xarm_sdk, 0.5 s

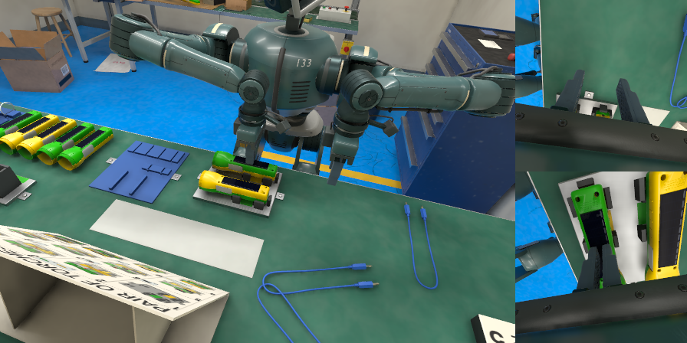R 322 -17 76, 0 1 -100, 100 2 0, 6. L 368 202 133, 0 0 -100, 100 2 0, 45. Base. Camera 895 145 571, -72 -17 -67, -29 96 6
right.set_servo_cartesian([321.7, -16.6, 76.4, 179.9, -0.5, 91.2])
right.set_gripper_position(46)
left.set_servo_cartesian([367.6, 201.6, 133.3, 179.7, 0.1, 91.2])
left.set_gripper_position(348)
base.move(0.0, 0.0, 0.0)

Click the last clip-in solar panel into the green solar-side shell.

right.set_servo_cartesian([321.4, -14.9, 59.7, 179.9, -0.5, 91.2])
right.set_gripper_position(62)
left.set_servo_cartesian([367.5, 201.5, 133.0, 179.9, 0.1, 91.2])
base.move(0.0, 0.2, 0.0)
